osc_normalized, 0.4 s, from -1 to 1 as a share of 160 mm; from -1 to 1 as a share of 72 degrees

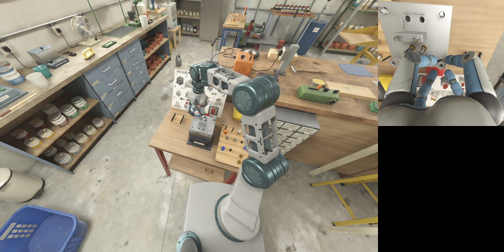R 549 214 184, 0 0 -100, 77 63 0, 32, tips 0 -25 157, 25 0 158, 0 25 157, -25 0 157. Base. Camera 13 175 749, 60 10 -80, 16 -99 0

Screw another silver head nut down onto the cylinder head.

[-0.002, -0.001, 0.001, 0.003, 0.000, 0.653, 0.61, 0.000, 0.000, 0.000, 0.000, 0.000, 0.000, 0.000, 0.000, 0.000, 0.000, 0.000, 0.000, 0.000, 0.000, 0.000]
